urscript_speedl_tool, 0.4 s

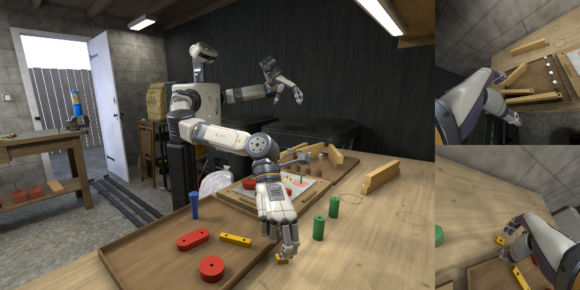R 132 339 416, 0 100 -1, 9 -1 -100, 42, tips 15 18 124, 24 75 125, 6 75 125, -10 40 66, -21 39 60. L 352 70 1111, 0 100 0, -90 0 44, 96, tips 15 12 123, 21 -106 124, 4 -106 125, -13 -107 122, -28 -104 102. Base. Camera 384, -1 24 97, 100 4 0

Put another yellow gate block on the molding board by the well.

speedl(in_tool([0.001, 0.009, 0.014, 0.03, 0.01, 0.00]), a=5) # right
rq_move(142) # right
set_thumb([0.000, 0.000, 0.000]) # right
set_index([0.000, 0.000, 0.000]) # right
set_middle([0.000, 0.000, 0.000]) # right
set_ring([0.000, 0.000, 0.000]) # right
set_little([0.000, 0.000, 0.000]) # right
speedl(in_tool([0.000, 0.000, 0.000, 0.00, 0.00, 0.00]), a=5) # left
rq_move(0) # left
set_thumb([0.000, 0.000, 0.000]) # left
set_index([0.000, 0.000, 0.000]) # left
set_middle([0.000, 0.000, 0.000]) # left
set_ring([0.000, 0.000, 0.000]) # left
set_little([0.000, 0.000, 0.000]) # left
set_base([0.000, 0.000, 0.000])
